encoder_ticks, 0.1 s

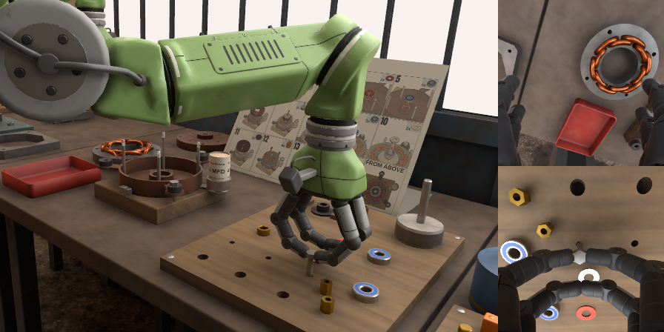R joints 20 -8 47 58 41 -120 -75, 478 -339 20, 1 0 -100, -11 99 0, 8, tips 18 -13 131, 18 11 130, -18 6 129, -18 -6 129. L joints 14 -9 71 45 130 135 -126, 512 302 125, 0 0 -100, 48 -88 0, 126, tips 18 74 147, 18 -74 147, -18 -74 147, -18 74 147. Torso joints 732. Base. Camera 17 -644 307, 69 66 -30, 70 -71 6
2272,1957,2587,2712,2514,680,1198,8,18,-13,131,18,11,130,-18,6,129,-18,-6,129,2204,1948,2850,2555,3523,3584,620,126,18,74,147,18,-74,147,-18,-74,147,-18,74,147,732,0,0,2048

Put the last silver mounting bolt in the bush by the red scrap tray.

2242,1916,2663,2727,2565,596,1258,0,18,-5,127,18,1,125,-18,-2,125,-18,2,125,2204,1948,2850,2556,3523,3584,620,126,18,74,147,18,-74,147,-18,-74,147,-18,74,147,732,0,0,2048
